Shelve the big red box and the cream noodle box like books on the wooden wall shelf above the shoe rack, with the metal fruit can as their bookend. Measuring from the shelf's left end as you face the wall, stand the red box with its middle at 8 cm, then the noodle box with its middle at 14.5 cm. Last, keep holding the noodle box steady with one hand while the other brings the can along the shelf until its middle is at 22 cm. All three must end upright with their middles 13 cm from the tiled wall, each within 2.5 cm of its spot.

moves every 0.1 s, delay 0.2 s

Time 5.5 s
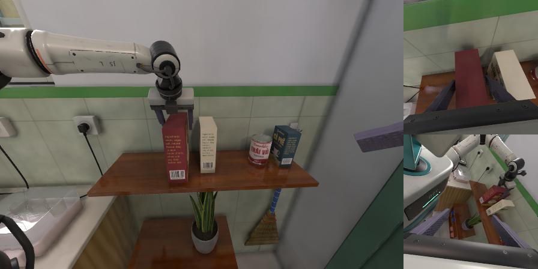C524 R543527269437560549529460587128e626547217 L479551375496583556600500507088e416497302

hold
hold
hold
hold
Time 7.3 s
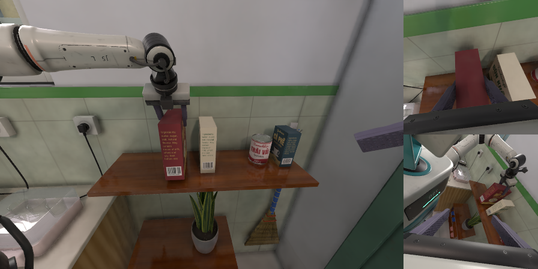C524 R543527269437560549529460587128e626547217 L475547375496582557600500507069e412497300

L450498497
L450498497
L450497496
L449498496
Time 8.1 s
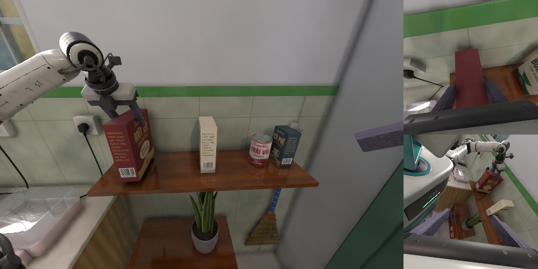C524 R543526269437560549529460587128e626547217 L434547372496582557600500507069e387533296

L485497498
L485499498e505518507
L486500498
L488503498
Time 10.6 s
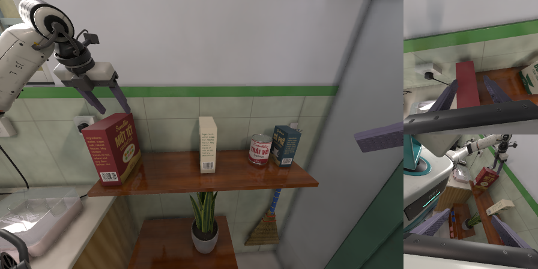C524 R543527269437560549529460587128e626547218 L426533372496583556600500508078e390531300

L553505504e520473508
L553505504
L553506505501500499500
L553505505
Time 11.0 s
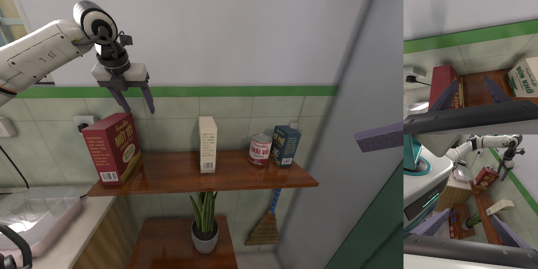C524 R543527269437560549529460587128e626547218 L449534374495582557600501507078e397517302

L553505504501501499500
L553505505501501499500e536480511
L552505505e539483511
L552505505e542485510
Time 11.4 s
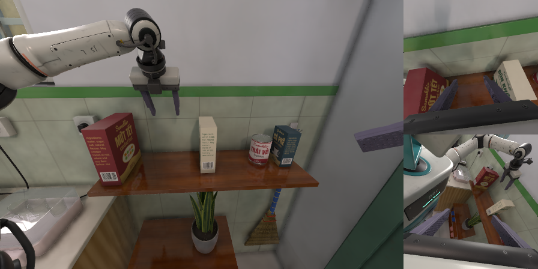C524 R543527269437560549529460587128e626546218 L471536376495582557600501508078e411504306

L552504505e543487509
L548504504502501500500e540493509
L539503503e533502511
L528502503501500499500e524505510
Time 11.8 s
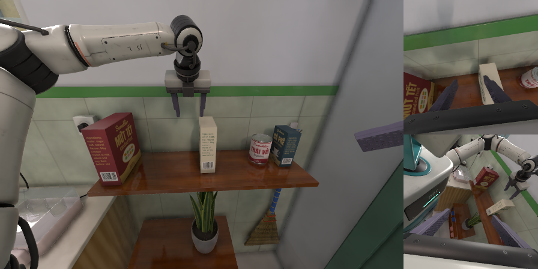C524 R543526269437560549529460587128e626546218 L494538379495582558600500508078e430497311

L517501502e514504506
L509500501e506503504
hold
hold
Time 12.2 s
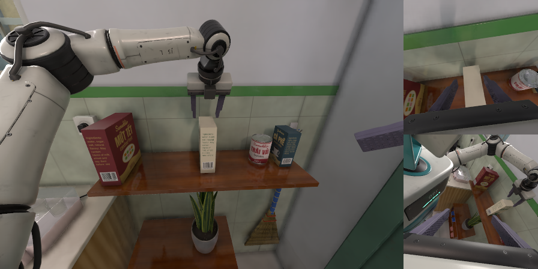C524 R543526269437560549529460587128e626546217 L507539380495581559600500508078e441498314

hold
hold
L500510501
L500520503
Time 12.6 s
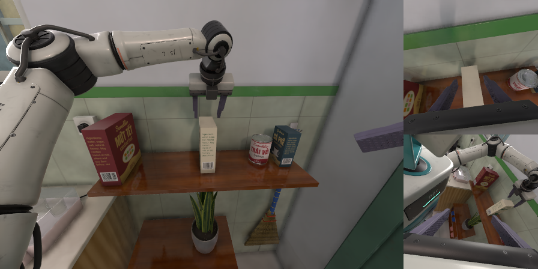C524 R543527269437560549529460587128e626547217 L508539380496581559600500507078e442498315

L499528504
L499529504
L499525504
L500518503
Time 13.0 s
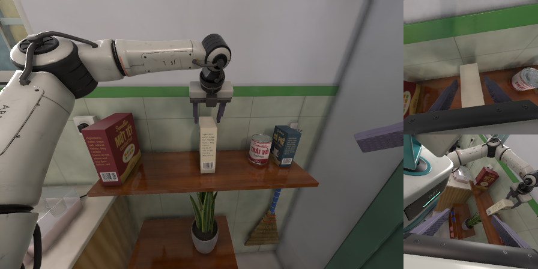C524 R543527269437560549529460587128e626547217 L508547381496581559600500507078e441500316

L500510501e499506504
hold
hold
L500500500500500500497
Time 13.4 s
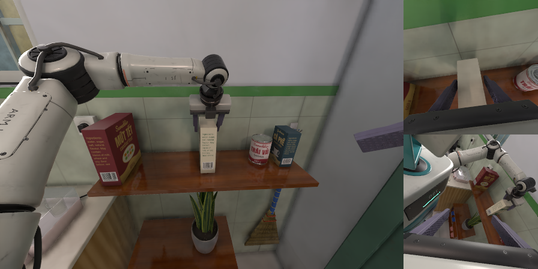C524 R543527269437560549529460587128e626547217 L508555382496581559600500507078e440503318

hold
L500500500
hold
L500500500500500500497
hold
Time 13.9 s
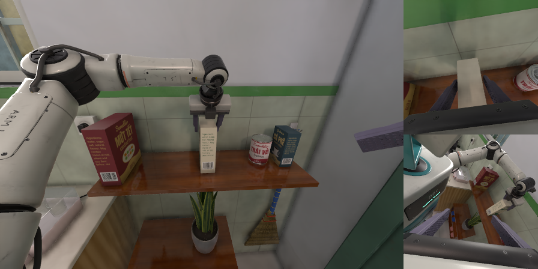C524 R543527269437560549529460587128e626547217 L508555383496581559600500507075e440503318

L500500500500500500497
hold
L500500500500500500497
hold
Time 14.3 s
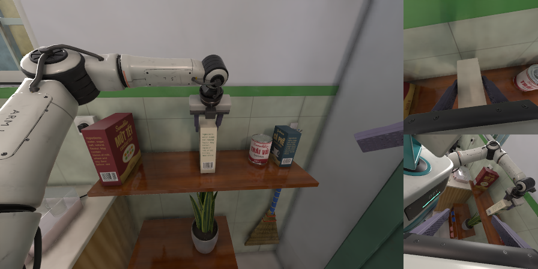C524 R543527269437560549529460587128e626547217 L508555383496581559600500507069e440503318

L500500500500500500497
hold
L500500500500500500497
hold
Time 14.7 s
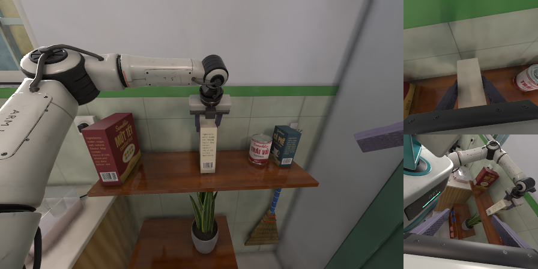C524 R543527269437560549529460587128e626547217 L508555383496581559600500507063e440503318

L500500500500500500497
hold
L500499500500500500497
L500497500
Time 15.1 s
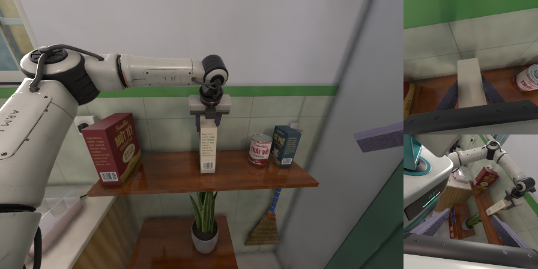C524 R543527269437560549529460587128e626547217 L508555382496581559600500507059e440503318

L500494500
L500490500
L501487499
hold
L501494499
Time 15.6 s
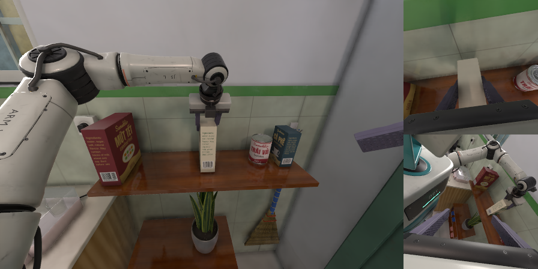C524 R543527269437560549529460587128e626547217 L508554383496581559600500507059e440503318

hold
L500497499
hold
hold
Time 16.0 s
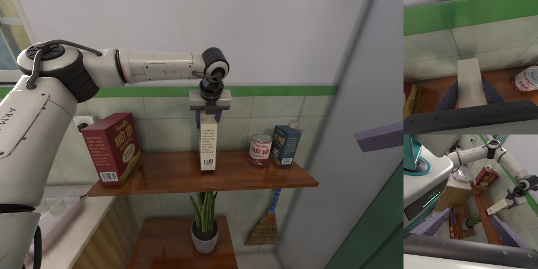C524 R543527269437560549529460587128e626547217 L508551382496581559600500507059e440502317

R504504519500506502471 L489498498
R508508540501512505500 L477498496
R510510550501515507500 L463499495
R511510553501517507500 L453499494e456513494
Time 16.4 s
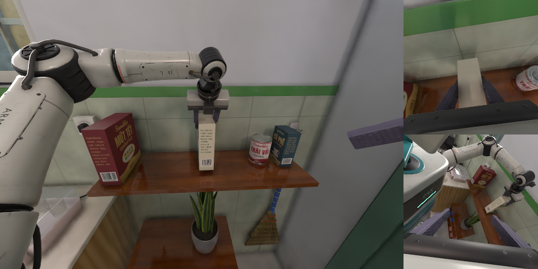C524 R544528275439559552535461585128e625547218 L505551382496581559600500507059e438502317

R512510554502518507500 L447498493
R512511554502518507500 L446498492
R513511553502518507500 L446499492
R513511553502518507500 L446499492
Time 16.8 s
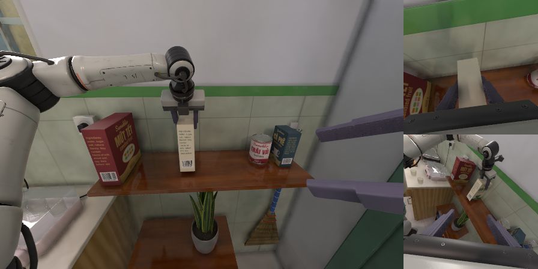C524 R549532298447552567559465573099e624552220 L484551379496580559600500507059e420507314

R513512553501518507500 L445499492
R513512553501518507500 L445498493
R513512552502518507500 L446499493
R513512552502518507500 L450500493
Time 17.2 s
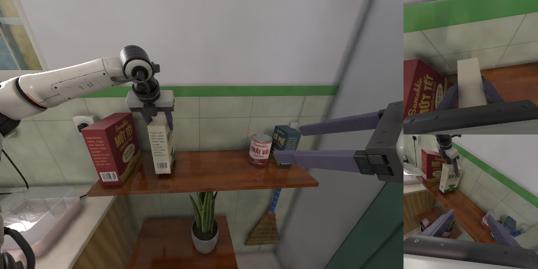C524 R554538321461547579579472555099e621555226 L461551376496580559600500507059e401519307

R514513552502518507500 L464506495
R514514552502518507500 L480511497
R515515552502518507500 L492508498
R514515551502518507500
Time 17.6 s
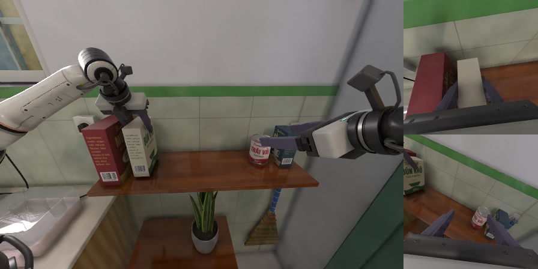C524 R560543344479542588593480532099e615558236 L443554373496581559600500507059e390537302

R514516550502518507500 L499499499
R513516550502517507500
R513517549501517507500
R513518548501517506500
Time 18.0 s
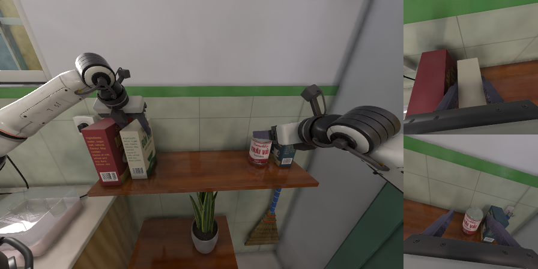C524 R565550366498540592599490507099e604560247 L441555373496580559600500507059e389541301

R511517541502514505500e469491521
R508514532502511504500e477484515
R506507517501507503500e487488508
R502501505501503501500
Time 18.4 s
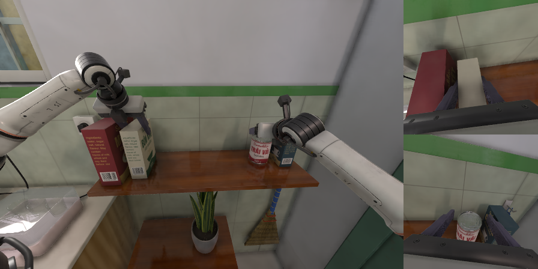C524 R570558385514540591599498485099e589558258 L441555373496581559600500507059e389540301

hold
hold
R500510502e502499499
R501522504e502502499
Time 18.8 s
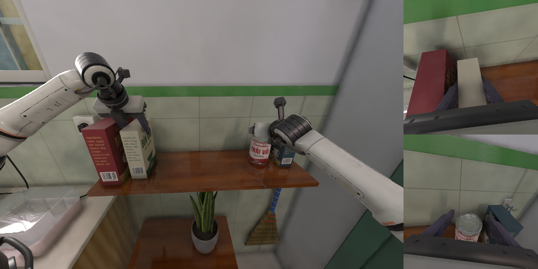C524 R571559388518539590598500481099e586555260 L441555373496581559600500507059e389540301

R502530506e500506499
R501533506e499506500
R499528505e498505500
R500521503
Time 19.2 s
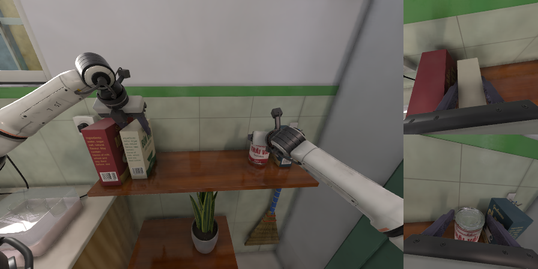C524 R571570390518539590598500481099e586557260 L441555373496581559600500507059e389541301

R499511501
R500504500
hold
R500499500500500500479
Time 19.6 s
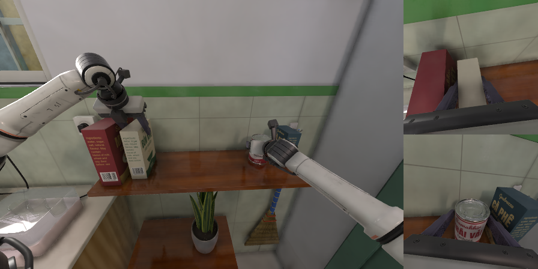C524 R571577391518539590598500481099e585559260 L441555373496581559600500507059e389541301

hold
hold
hold
hold
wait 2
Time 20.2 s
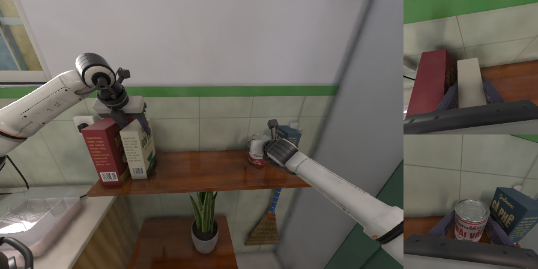C524 R571577391518539590598500481083e585559260 L441555373496581559600500507059e389541301

R500497500500500500493
R500494500500500500504
R500493500
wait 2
R500497499
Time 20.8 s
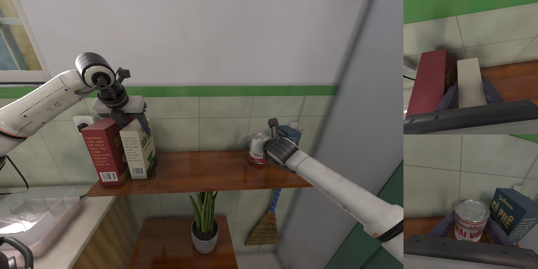C524 R571576391518540590598500481083e585558260 L441555373496581559600500507059e389540301

hold
hold
hold
R491498497500497500500
R480498494500494500500
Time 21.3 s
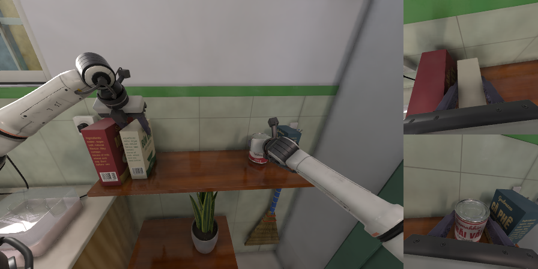C524 R571576391518539590598500481083e585558260 L441555373496581559600500507059e389540301

R465498490501490500500
R454497486501486500500
R447497484500483500500
R445498483500482500500
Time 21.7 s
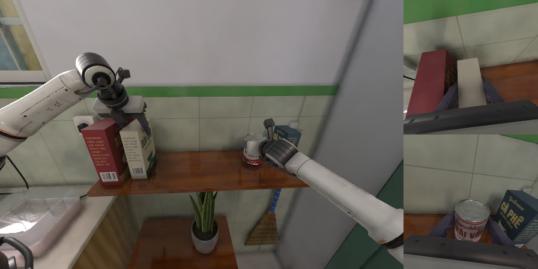C524 R560576388507539592600500492083e587559259 L441555373496581559600500507059e389540301

R443499483500482500500
R444498482500482500500
R444497482501482500500e499496502
R444498482501482500500e497494503
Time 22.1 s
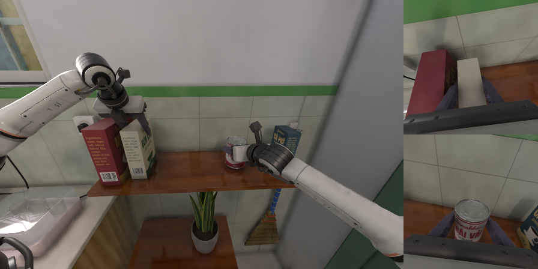C524 R536576380483540590598500519083e589561257 L441555373496581559600500507059e389540301

R444498481500482500500
R444497481500482500500
R445498481500482500500
R446499481500482500500
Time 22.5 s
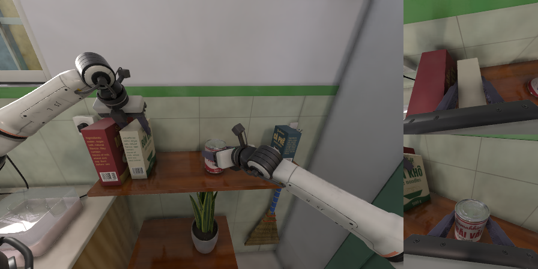C524 R512575372459540582590500545083e587559259 L441555373496581559600500507059e389540301

R446498480501482501500
R447497480501483501500
R453499482500487500500
R461500485500491500500
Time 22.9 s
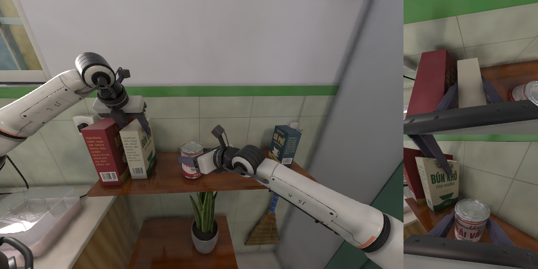C524 R488575364438539568574500567083e581557262 L441555373496581559600500507059e389540301

R473503490500495500500
R484504494
R492502497
hold
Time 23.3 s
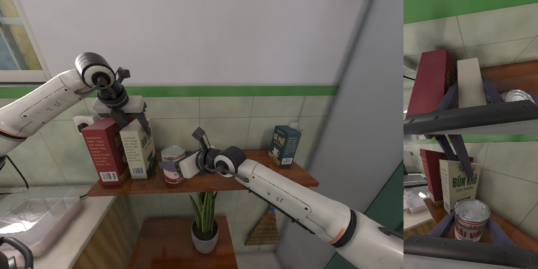C524 R473577358431540560566500575083e573558264 L441555373496581559600500507059e389540301

hold
R501500499
R501501499500500500510
hold
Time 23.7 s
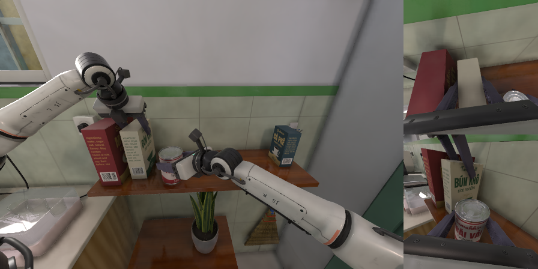C524 R472577358431539560566500575083e572558265 L441555373496581559600500507059e389540301

hold
hold
R501501499500500500500
R504501496502500502500
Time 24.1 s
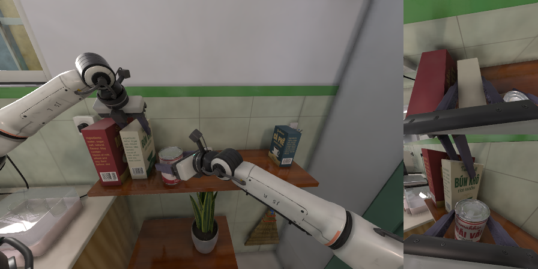C524 R472577358431539561566500575093e572559265 L441555373496581559600500507059e389541301

R509502492504500505500
R515503488507500508500
R518504484509500510500
R519504482509500510500
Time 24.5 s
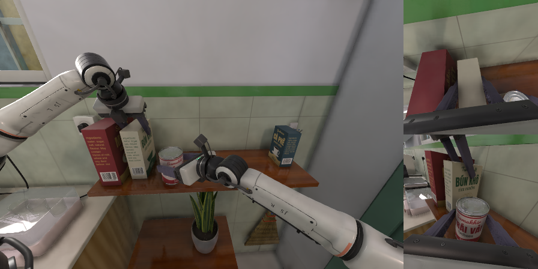C524 R475578355429533562566500575093e576561263 L441555373496581559600500507059e389541301

R517502484508499509500
R512502488506499507500
R508501492504500505500
R503500496
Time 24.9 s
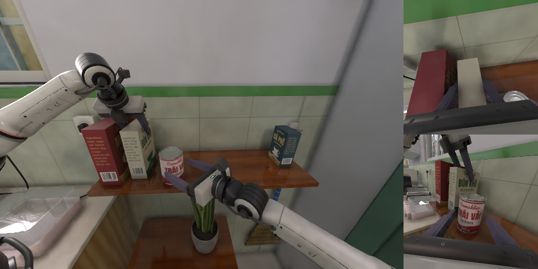C524 R483579349425515565566500575093e587575254 L441555373496581559600500507059e389541301

R501500499
hold
R500500500500500500460
R500500500500500500460
R500500500500500500460
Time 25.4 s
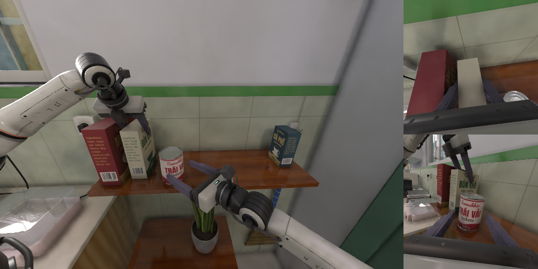C524 R484579347425511565566500575093e589579251 L441555373496581559600500507059e389540301

R500500500500500500460
R500500499500500500471
hold
R500500500
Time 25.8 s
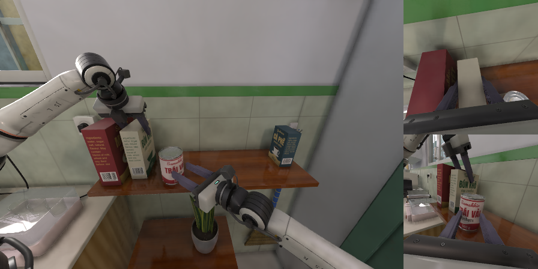C524 R484579347425511565566500575053e589579251 L441555373496581559600500507059e389540301

hold
hold
hold
R499500501
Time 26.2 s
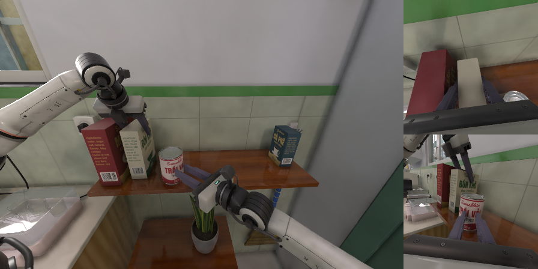C524 R484579347425511565566500575030e589579251 L441555373496581559600500507059e389540301

R495500505
R490499509
R487499511
R486500511e488488512
R487501511e488487512
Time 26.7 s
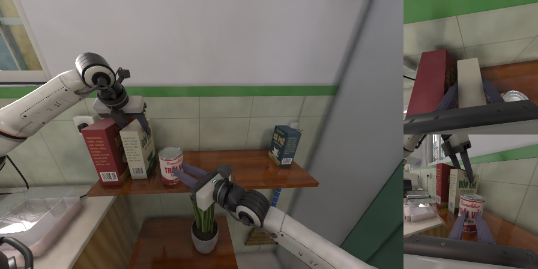C524 R482579349425511565566500575030e587578253 L441555373496581559600500507059e389540301

R487500512500500500500e486490510
R487500512
R487500512
R487500512
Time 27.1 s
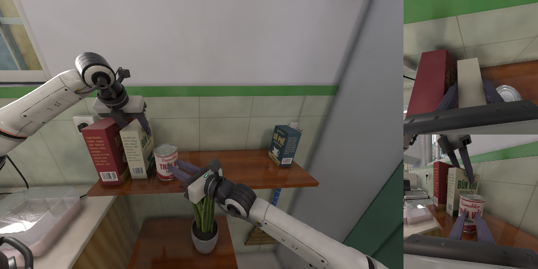C524 R476579354425510565566500575030e581573258 L441555373496581559600500507059e389540301

R487500511
R488500510
R490500509
R494500506
